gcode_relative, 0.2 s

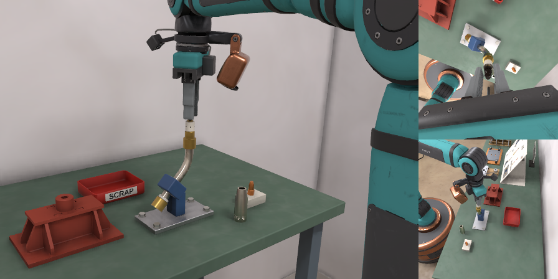R 631 -112 1026, 0 0 -100, 70 -72 0, 22. Camera -84 340 1222, 78 -55 -29, -56 -82 3

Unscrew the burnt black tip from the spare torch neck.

G91 G1 X0.1 Y0.1 Z-0.7 A0.0 B-0.1 C-1.7 S21.6
